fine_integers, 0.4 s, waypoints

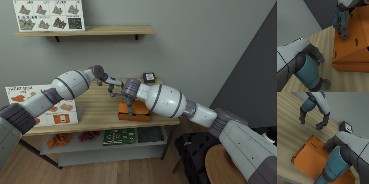R 637 43 146, -9 0 -100, 100 -1 -9, 119, tips 21 -12 152, 30 128 154, 6 128 154. L 794 157 123, 0 0 -100, -41 91 0, 60, tips 22 -17 153, 30 -98 154, 6 -98 154. Base. Camera 132 -2 705, 76 -1 -65, -1 -100 0
63715,4271,14616,-21948,-21647,981,11900,2118,-1198,15240,2960,12802,15408,601,12820,15447,79385,15747,12292,6551,-30722,40,6031,2161,-1737,15291,2983,-9837,15425,627,-9780,15423,0,0,0

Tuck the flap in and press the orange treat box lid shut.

63653,4305,14689,-21939,-21647,963,11900,2096,-1307,15219,2961,12786,15460,598,12870,15470,80578,6544,8672,1023,-31381,-52,6033,2165,-1746,15293,2981,-9852,15426,630,-9735,15427,0,3,0
